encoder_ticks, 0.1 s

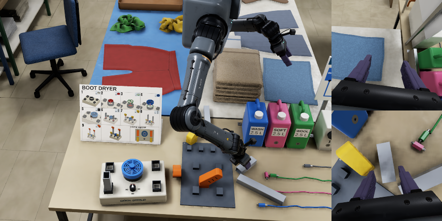R joints -6 67 -48 103 -23 -11 -148, 280 -313 915, 24 38 -89, 85 -53 0, 54. L joints -21 20 1 139 -37 -77 -123, 391 251 1156, 62 6 -79, 8 -100 0, 70. Torso joints 678. Base. Camera 286 -1536 2383, -22 69 -69, 95 31 0
1983,2808,1496,3217,1785,1923,361,54,1805,2278,2057,3634,1632,1173,643,70,678,0,0,2048

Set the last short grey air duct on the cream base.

1984,2807,1496,3215,1785,1923,360,48,1805,2277,2057,3634,1631,1173,642,70,678,0,0,2048
